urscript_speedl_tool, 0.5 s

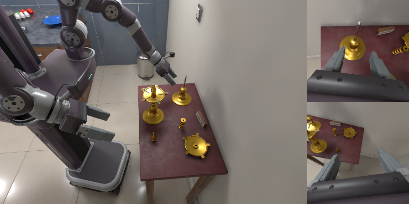R -138 415 280, 77 63 10, 34 -28 -90, 94. L 127 632 761, 65 74 -15, -19 -3 -98, 62. Base. Camera 795, 1 74 67, 100 -1 0

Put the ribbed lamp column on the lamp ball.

speedl(in_tool([0.000, 0.001, 0.001, 0.00, 0.00, 0.00]), a=5) # right
rq_move(0) # right
speedl(in_tool([0.110, 0.173, -0.026, 0.44, -0.25, -0.45]), a=5) # left
rq_move(119) # left
set_base([0.000, 0.000, 0.000])
